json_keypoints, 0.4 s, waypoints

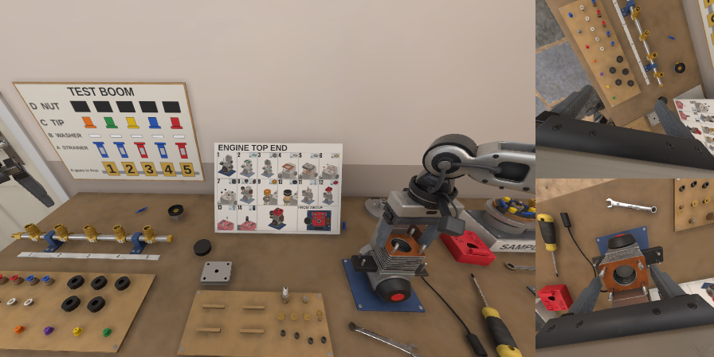R 374 -354 175, 0 0 -100, 17 98 0, 85. L 410 361 312, 27 11 -96, 66 -75 10, 110. Base. Camera 128 -14 537, 82 -13 -55, -16 -99 0
{"right": {"points": [374.6, -353.1, 295.2, 365.3, -405.3, 175.5, 383.4, -302.0, 175.0]}, "left": {"points": [377.1, 348.2, 426.2, 452.9, 313.0, 318.3, 367.2, 409.8, 304.8]}, "base": [0.0, 0.0, 0.000]}

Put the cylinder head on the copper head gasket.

{"right": {"points": [378.9, -333.5, 337.3, 369.7, -385.7, 217.5, 387.7, -282.3, 217.1]}, "base": [-0.2, 0.0, 0.000]}
